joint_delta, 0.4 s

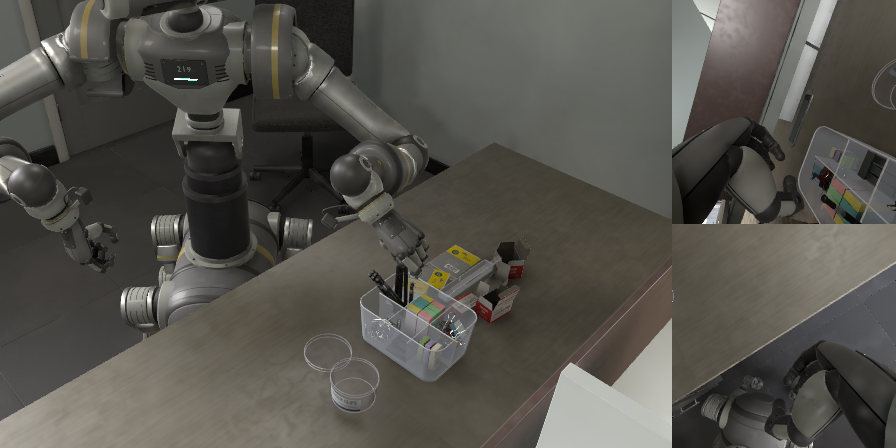R joints 82 55 -75 116 -86 76 -95, 474 -103 919, -64 55 -54, 60 -9 -80, 10, tips 14 24 90, 14 55 92, 6 37 62, -8 34 55, -18 33 50. L joints 30 53 -7 121 10 -102 37, 544 444 943, -10 42 -90, -86 -49 -12, 11, tips 14 -23 91, 14 -56 92, 5 -36 62, -8 -34 55, -18 -33 50. Torso joints 203. Camera 1443 305 1696, -81 0 -59, -1 100 2

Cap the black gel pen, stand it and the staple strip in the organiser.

R500500500500500500500501t500500501i501501500m500500499r500500499l500500500 L479515543618530394508501t500500499i500500500m500500500l500500500
